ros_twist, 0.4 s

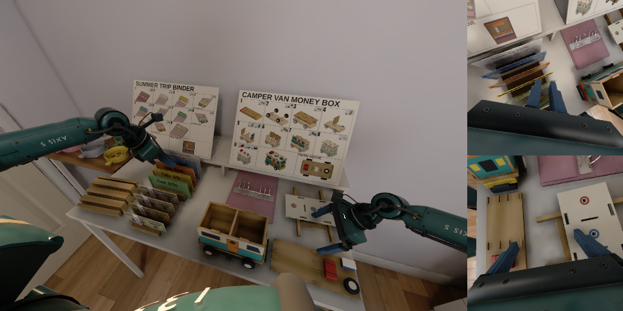R 449 -164 36, -2 54 -84, 100 7 2, 110. L 468 353 192, 38 -30 -87, -59 -81 2, 16. Base. Head 16 39. Camera 112 24 567, 75 22 -62, 28 -96 0

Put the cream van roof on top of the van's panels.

right_twist: {linear: {x: -0.015, y: -0.003, z: 0.000}, angular: {x: 0.00, y: 0.00, z: 0.00}}
right_gripper: {position: 0.110}
left_twist: {linear: {x: 0.000, y: 0.000, z: 0.000}, angular: {x: 0.00, y: 0.00, z: 0.00}}
left_gripper: {position: 0.016}
cmd_vel: {linear: {x: 0.000, y: 0.000}, angular: {z: 0.000}}
head: {pan: 0.00, tilt: 0.00}
